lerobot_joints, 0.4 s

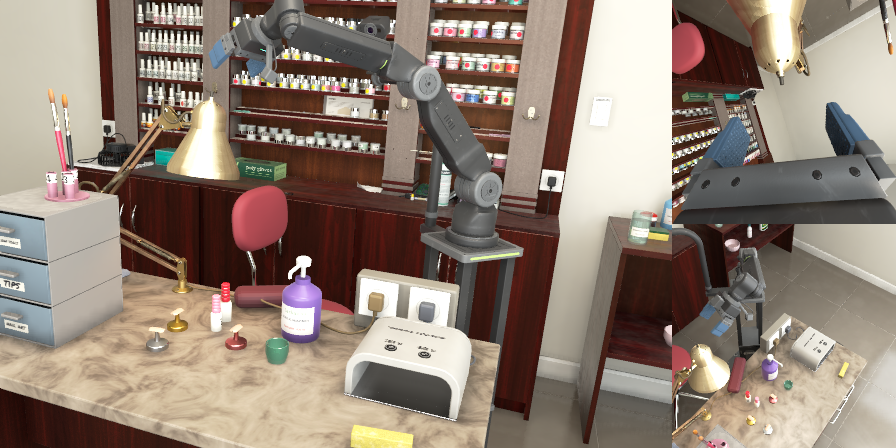R joints -1 35 43 -47 75 74, 580 -153 555, 39 -70 -59, 91 38 15, 94. Camera 954 1119 572, -43 -86 -27, -90 44 6
{"j1.pos": -1.0, "j2.pos": 35.1, "j3.pos": 43.2, "j4.pos": -47.2, "j5.pos": 75.2, "j6.pos": 74.0, "grip.pos": 100}

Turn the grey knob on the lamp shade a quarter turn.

{"done": true}
